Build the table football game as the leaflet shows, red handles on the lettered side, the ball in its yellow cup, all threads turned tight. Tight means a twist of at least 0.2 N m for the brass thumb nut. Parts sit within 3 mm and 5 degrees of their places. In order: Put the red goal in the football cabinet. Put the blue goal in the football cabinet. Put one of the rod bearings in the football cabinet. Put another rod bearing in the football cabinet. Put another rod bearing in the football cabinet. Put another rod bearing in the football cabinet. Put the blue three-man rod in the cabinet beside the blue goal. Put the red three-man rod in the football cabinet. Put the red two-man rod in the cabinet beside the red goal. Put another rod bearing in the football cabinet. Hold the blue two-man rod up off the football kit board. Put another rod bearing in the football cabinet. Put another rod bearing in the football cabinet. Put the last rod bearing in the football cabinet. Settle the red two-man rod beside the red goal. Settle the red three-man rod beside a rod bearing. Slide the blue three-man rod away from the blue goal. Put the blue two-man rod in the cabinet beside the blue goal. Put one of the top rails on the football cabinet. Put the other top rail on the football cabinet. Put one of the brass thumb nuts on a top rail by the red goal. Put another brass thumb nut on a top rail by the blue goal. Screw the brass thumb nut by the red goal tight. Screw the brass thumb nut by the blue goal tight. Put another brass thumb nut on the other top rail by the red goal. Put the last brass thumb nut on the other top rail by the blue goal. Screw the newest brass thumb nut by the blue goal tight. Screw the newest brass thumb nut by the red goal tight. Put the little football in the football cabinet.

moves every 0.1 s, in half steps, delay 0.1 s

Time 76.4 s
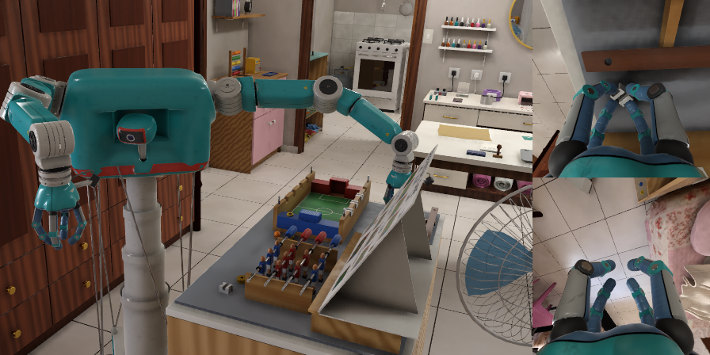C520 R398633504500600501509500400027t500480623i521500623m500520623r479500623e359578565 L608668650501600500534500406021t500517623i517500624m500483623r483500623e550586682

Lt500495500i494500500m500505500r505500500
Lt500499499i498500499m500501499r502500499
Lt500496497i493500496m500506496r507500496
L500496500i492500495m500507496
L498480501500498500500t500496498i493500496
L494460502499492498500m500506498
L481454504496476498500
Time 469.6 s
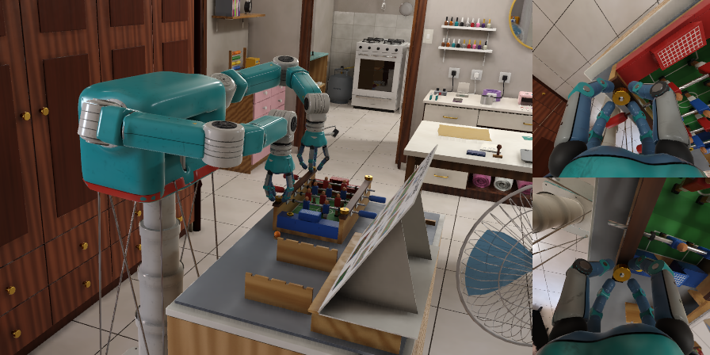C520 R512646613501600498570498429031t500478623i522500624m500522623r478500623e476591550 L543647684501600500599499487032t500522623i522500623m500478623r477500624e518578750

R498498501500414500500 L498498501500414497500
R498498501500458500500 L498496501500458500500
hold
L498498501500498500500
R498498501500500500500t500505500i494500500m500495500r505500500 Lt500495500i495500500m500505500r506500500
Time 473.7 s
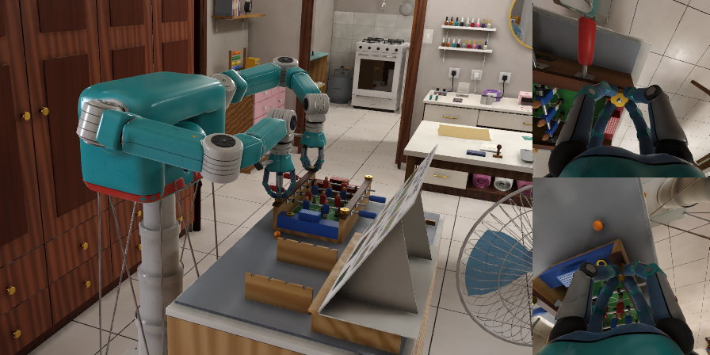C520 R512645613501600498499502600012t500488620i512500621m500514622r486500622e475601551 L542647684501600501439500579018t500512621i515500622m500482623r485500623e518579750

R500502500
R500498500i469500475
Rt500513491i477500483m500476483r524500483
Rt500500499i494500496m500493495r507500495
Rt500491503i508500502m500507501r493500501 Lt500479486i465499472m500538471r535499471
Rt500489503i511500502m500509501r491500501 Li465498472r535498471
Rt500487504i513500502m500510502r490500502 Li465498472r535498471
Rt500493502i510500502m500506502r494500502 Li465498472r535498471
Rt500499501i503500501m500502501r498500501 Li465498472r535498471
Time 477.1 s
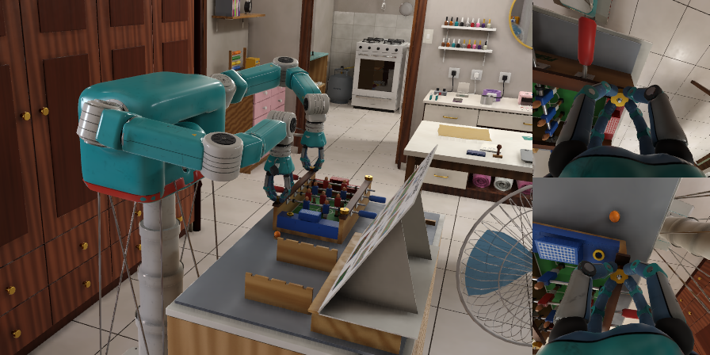C520 R511647613501600498455502590017t500484622i513500621m500514622r482500623e475600550 L542647684501600501439500579018t500513622i515500622m500482623r485500623e518579750

R503496500500544500500t500525483i470500477r538500471e498514504 Li465495472m501539469r535495471
R502496499500518500500 Li465495472m501539469r535495471
Rt500527482i469500476m500469475 Li465495471m501539468r535495471
Li465495471m501539468r535494471
Rt500522487i475500483m500475483r529500480 Lt500487492i472498480m501532478r529498480
Rt500508497i491500496m500491496r511500495 Lt500495498i489498495m500512495r511498495
Rt500499500i501500500m500501500r499500500 Lt500501500i501500500m500499500r499500500
Rt500498500i502500500m500502500r498500500 Lt500502500i502500500m500498500r498500500
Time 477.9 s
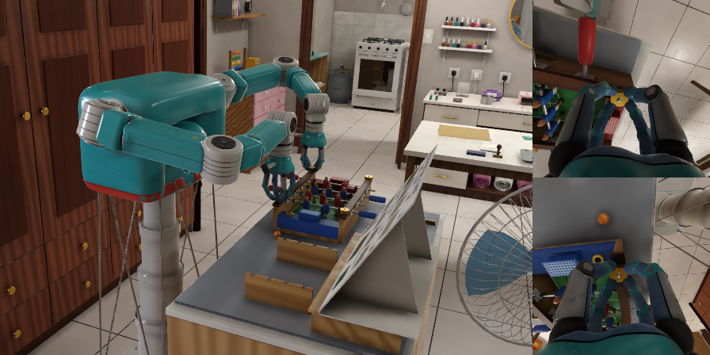C520 R511647613501600499473501596018t500481623i514500622m500513622r483500623e475602551 L542647684500600501439500579019t500513622i516500622m500481623r485500623e518579750

Rt500497500i502500500m500503500r497500500 Lt500503500i503500500m500497500r497500500
Rt500497499i502500499m500502499r498500499 Lt500503499i503500499m500497499r497500499
Rt500499500 Lt500505500i504500500m500497500r496500499
Ri501500500 Lt500506500m500499500r496500499
R498494501 L498494501t500504501r498500500
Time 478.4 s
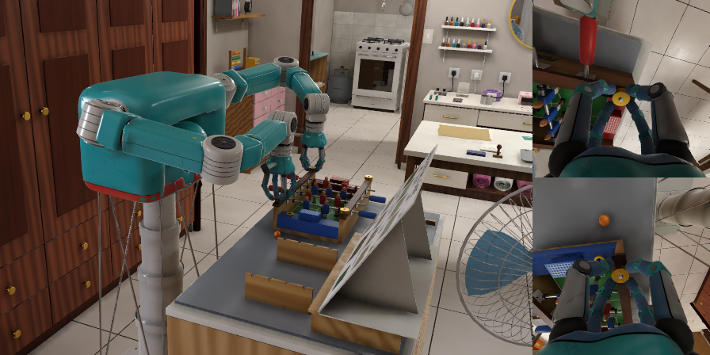C520 R512647613501600499474502596026t500478623i518500622m500518623r480500623e475602551 L543647684501600501440500580027t500518622i520500622m500478623r480500623e518579750

R498478501 L498478501
R498462497502498499500i502500501m500501500 L498460501
R497458480509492496500t500504499i496500499m500496499r505500499 L498448501
R497466462517486492500t500508497i491500496m500491496r510500496 L497444500
R495482451522480489500t500502499i499500499m500499500r501500499 L499448498
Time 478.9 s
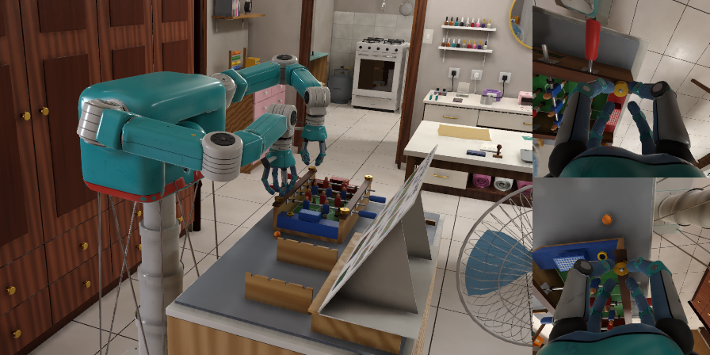C520 R512641611502600501471499596025t500479623i519500623m500518622r480500623e475599548 L543640684501600501440500580032t500522623i522500623m500477623r478500623e517576751

R496494448525478486500t500498501i504500502m500505502r498500502 L500460500
R497506447525478486500r495500503 L500478503
R497520450522478486500t500498501i504500502 L498490501
R496542465514478489500
R498560481507482492500
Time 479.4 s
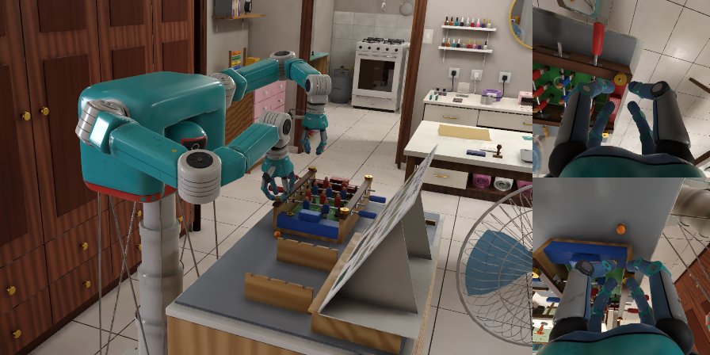C520 R511641598511596524452484586025t500480623i519500623m500519623r481500623e463606528 L542632684500600501440500580032t500522623i522500623m500477623r478500623e516574751

R498566494502484496500
R499566498499486496500
R497558500499490496500
R497546500498492497500
R498524501499496498500
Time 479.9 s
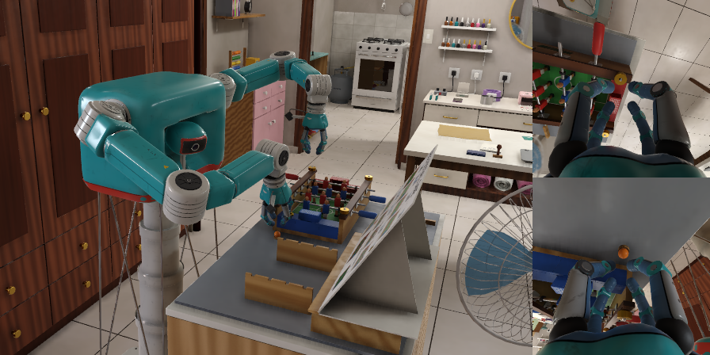C520 R511659595512595529439484578026t500480623i520500623m500520623r480500623e457617526 L543632684501600501440500580032t500522623i522500623m500477623r478500623e516574751

hold
hold
hold
R498510501
R500522503
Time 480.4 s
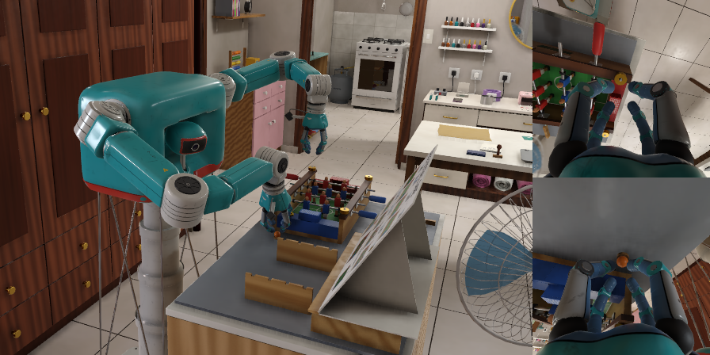C520 R511661596512595529438485577026t500480623i520500623m500520623r480500623e457618526 L543632684501600501440500580032t500522623i522500623m500477623r478500623e516574751

R500526503
R498524501t500504500i495500500m500496500r505500500
R497514500t500511500i490500500m500490500
Rt500510500i495500500m500492500r506500500
R500498500t500505500i500500499r506500500
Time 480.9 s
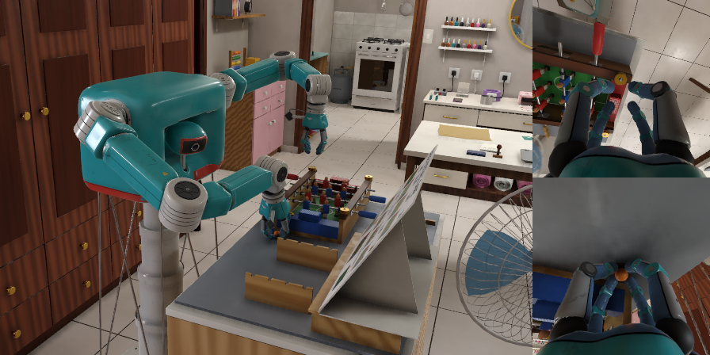C520 R511667596512595529438485577016t500486623i515500624m500515624r484500624e456621527 L542632684501600501440500580032t500522623i522500623m500477623r478500623e516574751

Rt500499499i501500499m500499499r506500500
Rt500505497i493500497m500493496r504500497
Rt500508496i487500495m500488494r508500495
Rt500507498i490500497m500491497r504500497
R498494501
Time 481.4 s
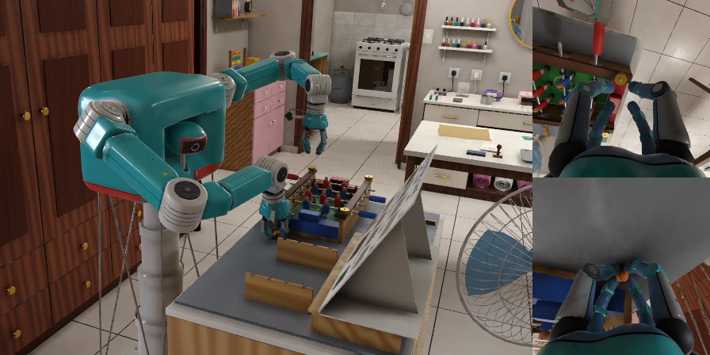C520 R511667596512595529438485577013t500487623i515500623m500514623r487500623e456621527 L542632684501600501440500580032t500522623i522500623m500477623r478500623e516574751

R500478503t500506497m501491496r505500497
R501458502t500507497i490500496m501490495r506500497
R500446500m501489495
R498444501i490500495m501490495
R500442503500498500500m501490495
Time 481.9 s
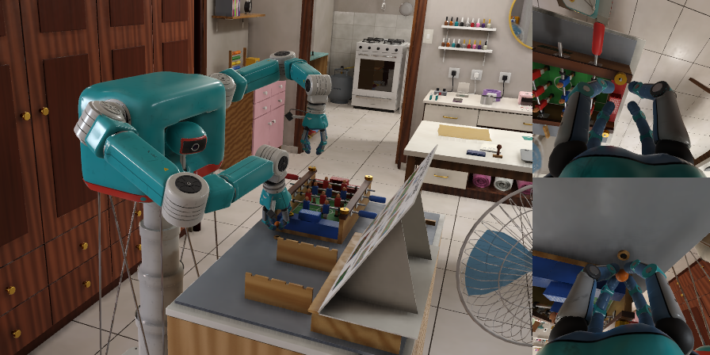C520 R511659596512595528438485577013t500487624i514500624m500514624r487500623e457617526 L543632684501600501440500580032t500522623i522500623m500477623r478500623e516574751

R500442503497494500500
R502446506494480499500t500507496m501489495
R507450510492466496500m501489495
R508462514489454496500m501489495
R509476516489448496500m501489495
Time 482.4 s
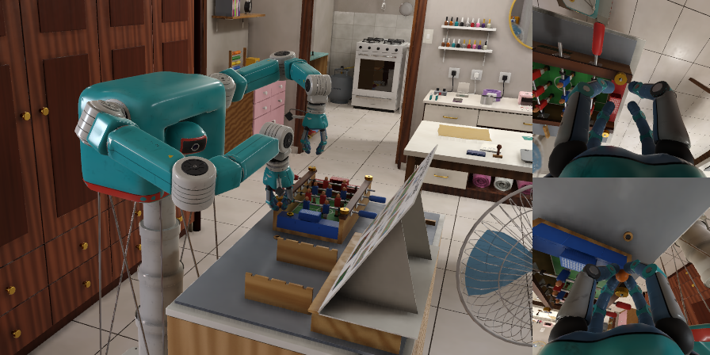C520 R512645597509596526425489565013t500488623i514500624m500514624r487500623e462608527 L543632684501600501440500580032t500522623i522500623m500477623r478500623e516574751

R510488517489446496500m502489495
R512494516489446496500m502489495
R511494514490444497500m502489495
R511496514490444497500m502489495
R509498516492444499500m502489495
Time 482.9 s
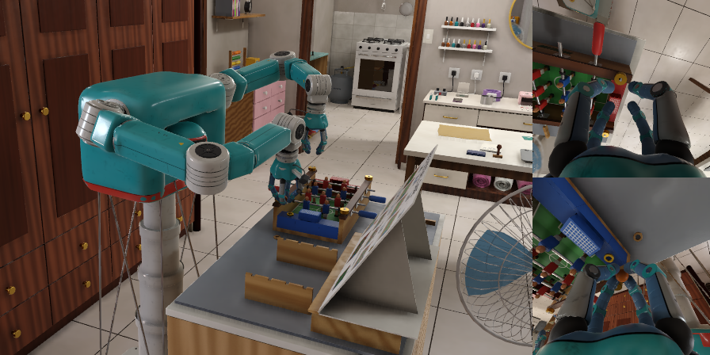C520 R515643601500598519402496520013t500488623i514500624m500514624r487500623e469602535 L543632684501600501440500580032t500522623i522500623m500477623r478500623e516574751

R510498517493444500500m502489495
R512498516494444499500i490500495m502489495
R511500514496444501500m502489495
R510504517495446504500m502489495
R510510517495450504500m502489495
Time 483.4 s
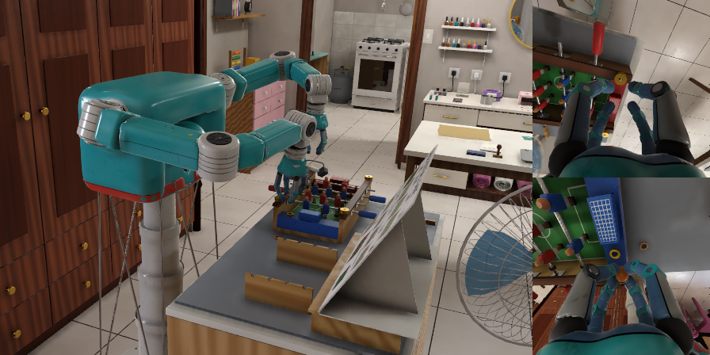C520 R518643605491599511405495469013t500488623i514500623m500514624r487500623e474598545 L543632684501600501440500580032t500522623i522500623m500477623r478500623e516574751

R509518516494480505500m502489495
R507524510494512505500m502489495
R502518503495516504500m502489495
Rm502489495
Rm502489495
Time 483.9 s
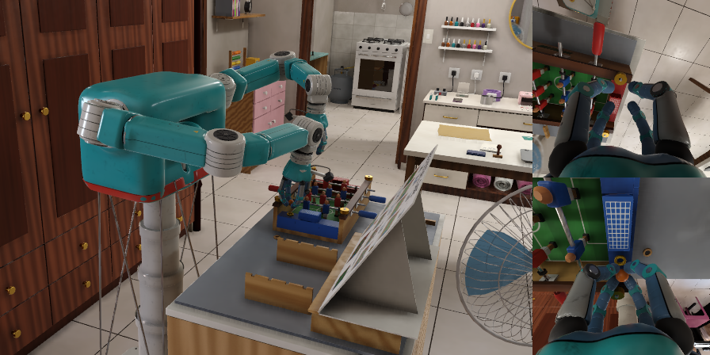C520 R520648607486599506408489462013t500488623i514500623m500514624r487500623e476598553 L543632684501600501440500580032t500522623i522500623m500477623r478500623e516574751

R498496501m502489495
R498498501m502489495r505500498
R500504503m502489495
R498512504m502489495
R498516504m502489495
R498516504t501506497i491499496m502491495r504499498
